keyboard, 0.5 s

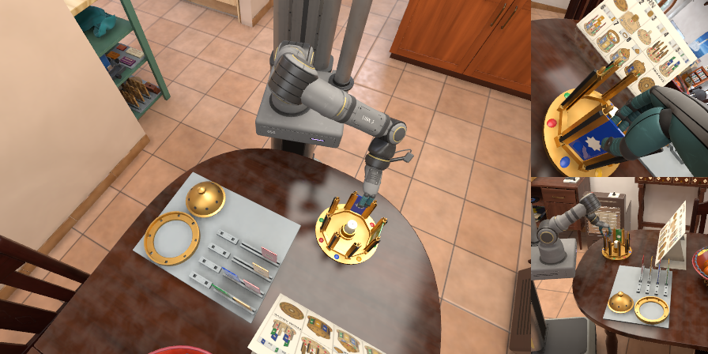R 278 787 366, -3 100 -7, -39 -8 -92, 18, tips 12 24 105, 17 55 105, 4 55 105. Base. Camera 918, -2 87 49, 100 2 0

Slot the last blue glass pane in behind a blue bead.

> a35 r75 s18 e1
